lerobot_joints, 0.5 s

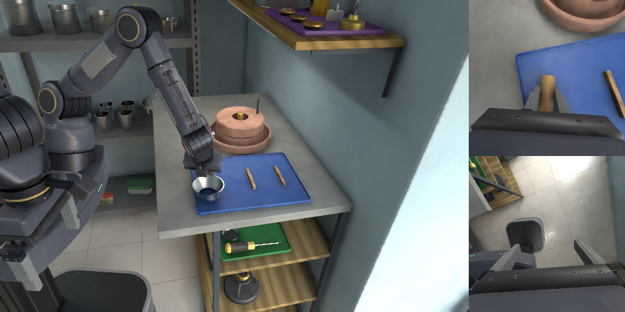R joints 84 -26 57 120 4 64 -30, 291 -309 231, 0 0 -100, 0 -100 0, 110. L joints -22 55 -11 99 -52 54 142, 473 193 20, 3 50 -87, 100 -7 0, 27. Torso joints 542. Camera 585 -634 653, -2 83 -56, 100 5 3
{"right_j1.pos": 84.4, "right_j2.pos": -25.9, "right_j3.pos": 57.0, "right_j4.pos": 120.4, "right_j5.pos": 4.2, "right_j6.pos": 64.4, "right_j7.pos": -29.9, "right_grip.pos": 100, "left_j1.pos": -22.3, "left_j2.pos": 54.6, "left_j3.pos": -11.5, "left_j4.pos": 98.8, "left_j5.pos": -51.8, "left_j6.pos": 53.7, "left_j7.pos": 142.0, "left_grip.pos": 24, "t1.pos": 542.0}

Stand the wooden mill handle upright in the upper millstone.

{"right_j1.pos": 84.4, "right_j2.pos": -25.9, "right_j3.pos": 56.9, "right_j4.pos": 120.5, "right_j5.pos": 4.3, "right_j6.pos": 64.4, "right_j7.pos": -29.9, "right_grip.pos": 100, "left_j1.pos": -21.1, "left_j2.pos": 52.6, "left_j3.pos": -12.2, "left_j4.pos": 99.6, "left_j5.pos": -52.2, "left_j6.pos": 53.4, "left_j7.pos": 140.2, "left_grip.pos": 18, "t1.pos": 542.1}
